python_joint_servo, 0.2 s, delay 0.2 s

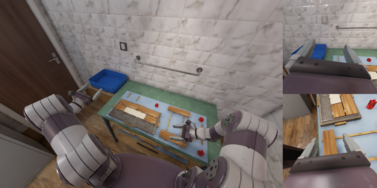R joints 28 3 65 95 -115 -57 -161, 350 -151 97, 20 76 -62, 97 -25 0, 82. L joints 60 -4 59 90 -70 -82 -160, 442 430 333, 98 -16 7, -14 -97 -21, 94. Torso joints 697. Base. Camera 22 16 757, 70 14 -70, 19 -98 0
right.servo_j([0.496, 0.057, 1.141, 1.660, -2.005, -1.003, -2.814])
right.gripper.move(0.082)
left.servo_j([1.041, -0.074, 1.038, 1.574, -1.223, -1.427, -2.788])
left.gripper.move(0.094)
torso.move(0.697)
base.move(0.000, 0.000, 0.000)

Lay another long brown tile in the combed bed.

right.servo_j([0.641, 0.080, 1.124, 1.660, -2.150, -1.024, -2.827])
left.servo_j([1.041, -0.075, 1.038, 1.575, -1.221, -1.425, -2.789])
